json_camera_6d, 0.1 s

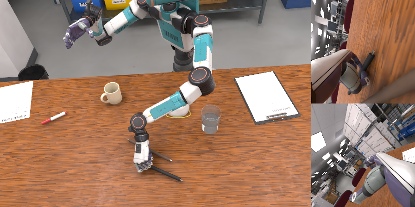R -343 -290 1268, 35 74 -58, -94 31 -17, 93, tips 15 -10 122, 21 103 119, 4 105 123, -13 105 119, -28 101 98. L -27 284 1273, 52 68 51, 44 -73 52, 0, tips 18 -35 104, 19 -61 103, 7 -32 74, -8 -28 67, -17 -30 58. Camera 1165, -10 -62 -78
{"right": {"position": [-0.343, -0.290, 1.268], "rotation": [-0.058, -0.600, -0.798, -0.936, 0.311, -0.166], "gripper": 0.093, "thumb": [0.015, -0.010, 0.122], "index": [0.021, 0.103, 0.119], "middle": [0.004, 0.105, 0.123], "ring": [-0.013, 0.105, 0.119], "little": [-0.028, 0.101, 0.098]}, "left": {"position": [-0.027, 0.284, 1.273], "rotation": [-0.728, 0.051, 0.684, 0.442, -0.728, 0.524], "gripper": 0.000, "thumb": [0.018, -0.035, 0.104], "index": [0.019, -0.061, 0.103], "middle": [0.007, -0.032, 0.074], "ring": [-0.008, -0.028, 0.067], "little": [-0.017, -0.030, 0.058]}}

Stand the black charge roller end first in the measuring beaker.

{"right": {"position": [-0.343, -0.289, 1.268], "rotation": [-0.058, -0.600, -0.798, -0.935, 0.312, -0.166], "gripper": 0.093, "thumb": [0.015, -0.010, 0.122], "index": [0.021, 0.103, 0.119], "middle": [0.004, 0.105, 0.123], "ring": [-0.013, 0.105, 0.119], "little": [-0.028, 0.101, 0.098]}, "left": {"position": [-0.027, 0.283, 1.271], "rotation": [-0.734, 0.041, 0.678, 0.441, -0.730, 0.522], "gripper": 0.000, "thumb": [0.019, -0.045, 0.099], "index": [0.020, -0.052, 0.099], "middle": [0.007, -0.032, 0.071], "ring": [-0.008, -0.028, 0.064], "little": [-0.017, -0.031, 0.057]}}
